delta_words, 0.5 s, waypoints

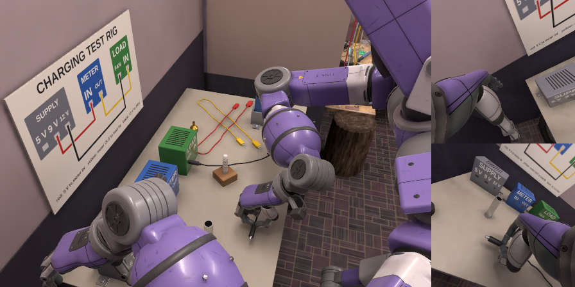R 92 703 548, 2 100 -1, -92 2 39, 0, tips 18 36 107, 19 52 108, 7 45 63, -10 43 56. L -194 539 319, 0 100 0, 99 0 -12, 96, tips 15 12 123, 21 -106 124, 4 -106 125, -13 -107 122. Base. Camera 732, 0 64 77, 100 0 0

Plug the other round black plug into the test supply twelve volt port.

R left 5 up 48 away 50 tipnear 3 cw 19 tipright 6 open 1t501506497i501495497m500500502r500500501 L right 0 tipaway 0 B499500500
